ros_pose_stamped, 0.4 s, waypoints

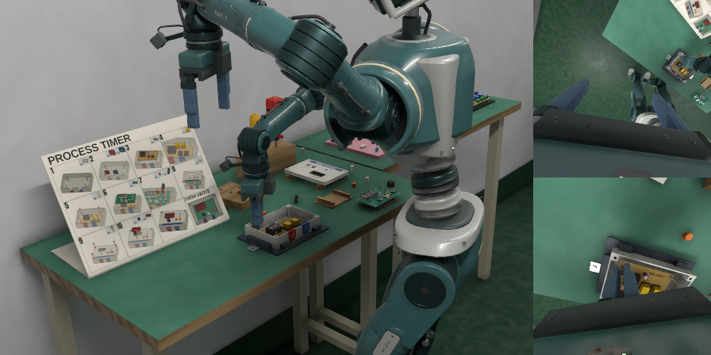R 393 15 52, 1 0 -100, 15 -99 0, 8. L 321 345 438, 0 0 -100, 0 -100 0, 110. Base. Camera -289 1429 818, 39 -84 -38, -91 -40 -4
right_pose: {position: {x: 0.3927, y: 0.0147, z: 0.0517}, orientation: {x: 0.997, y: 0.076, z: 0.003, w: 0.001}}
right_gripper: {position: 0.0075}
left_pose: {position: {x: 0.3214, y: 0.3446, z: 0.4384}, orientation: {x: 1.000, y: 0.000, z: 0.000, w: 0.000}}
left_gripper: {position: 0.1100}
base: {forward: 0.0000, left: 0.0000, turn_left: 0.000}

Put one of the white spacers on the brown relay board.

right_pose: {position: {x: 0.3927, y: 0.0149, z: 0.0414}, orientation: {x: 0.997, y: 0.076, z: 0.003, w: 0.001}}
right_gripper: {position: 0.0000}
base: {forward: -0.0001, left: 0.0000, turn_left: 0.000}
